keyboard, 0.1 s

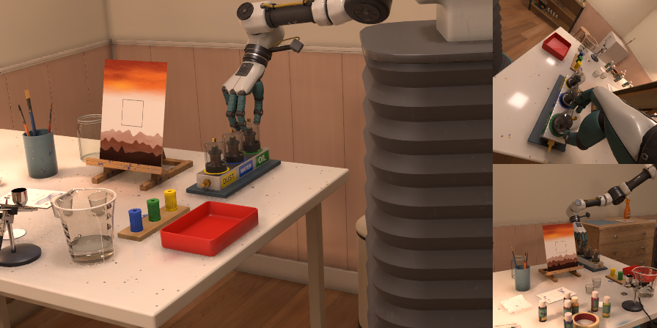R -26 494 1839, 0 100 0, -62 0 -78, 44, tips 15 17 124, 24 75 125, 6 75 126, -10 42 56, -22 41 51. Base. Camera 1338, -2 31 95, 100 6 0

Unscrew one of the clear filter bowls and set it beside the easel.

> e8 z4
